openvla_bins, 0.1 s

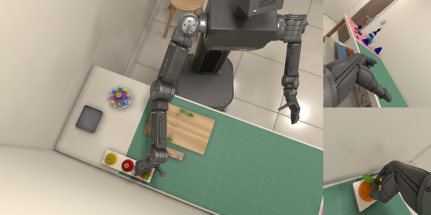R -88 326 1269, 9 43 90, -95 30 -4, 8, tips 15 24 90, 15 52 92, 5 37 59, -8 34 52, -18 33 47. L 650 41 1318, -67 70 -25, -74 -67 8, 81, tips 13 10 103, 18 -89 104, 3 -89 105, -11 -90 102, -24 -88 86. Base. Camera 1384, -2 -21 -98

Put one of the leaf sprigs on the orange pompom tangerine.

128 128 128 128 128 128 22 128 128 128 128 128 128 128 128 129 128 128 128 128 128 128 128 128 128 128 128 128 255 128 128 128 128 128 128 128 128 128 128 128 128 128 128 128 128 128 128
